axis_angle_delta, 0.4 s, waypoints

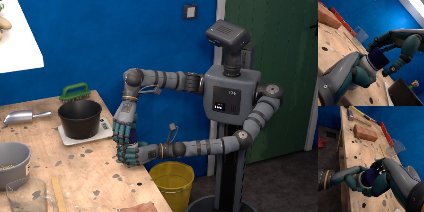R 545 -261 996, 0 0 -100, 99 10 0, 70, tips 15 4 124, 21 89 125, 4 89 125, -12 90 122, -27 90 109. L 543 -294 949, -1 -100 1, -99 0 -12, 25, tips 16 -31 121, 22 -74 124, 4 -69 122, -12 -78 122, -25 -82 109. Camera 1789 399 1868, -81 -35 -47, -39 92 0

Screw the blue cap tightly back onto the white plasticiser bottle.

right position: 0.0 -0.1 0.0; rotation: 0.00 0.00 1.00 30.9; gripper: 7.0; thumb: 0.0 0.0 0.0; index: 0.0 0.0 0.0; middle: 0.0 0.0 0.0; ring: 0.0 0.0 0.0; little: 0.0 0.2 0.0
left position: -0.2 0.1 -0.2; rotation: 0.04 0.06 -1.00 6.1; gripper: 1.0; thumb: 0.3 -2.6 -0.9; index: -0.1 1.6 -0.2; middle: 0.0 0.1 -0.1; ring: 0.0 0.0 0.0; little: 0.0 0.1 0.0
